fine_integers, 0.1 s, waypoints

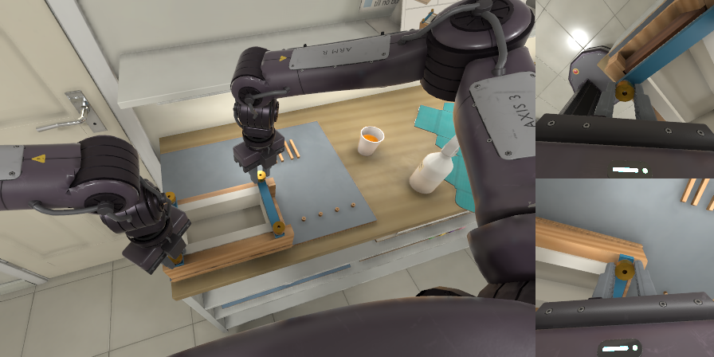R 516 -113 123, 0 0 -100, 35 -94 0, 27. L 361 113 122, 0 0 -100, 71 -70 0, 25. Base. Head -16 54. Camera 127 -20 656, 56 -16 -81, -28 -96 0
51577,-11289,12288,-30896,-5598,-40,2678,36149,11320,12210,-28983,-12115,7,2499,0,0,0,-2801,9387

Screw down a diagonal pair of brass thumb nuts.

51495,-11336,12209,-31056,4616,37,49,36139,11366,12213,-31352,-1952,22,25,-29,1,-1,-2777,9348
